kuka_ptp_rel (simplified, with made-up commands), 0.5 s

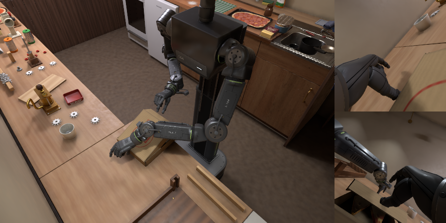R joints -29 26 -49 131 -87 -37 88, 305 -15 148, 70 30 -64, 65 9 75, 30, tips 13 10 104, 13 68 105, 5 37 63, -8 34 55, -18 33 50. L joints 31 16 -58 83 -5 -43 49, 575 -6 47, 32 -11 -94, -88 32 -34, 48, tips 13 2 105, 13 -81 105, 5 -37 62, -8 -34 56, -18 -33 50. Torso joints 850. Base. Camera 803 592 970, -46 -51 -73, -74 67 -1

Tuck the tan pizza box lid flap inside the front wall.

R: PTP_REL {A1 3.85, A2 -0.80, A3 1.45, A4 -5.35, A5 0.34, A6 2.24, A7 3.90}
R: GRIP(30.0)
L: GRIP(48.6)
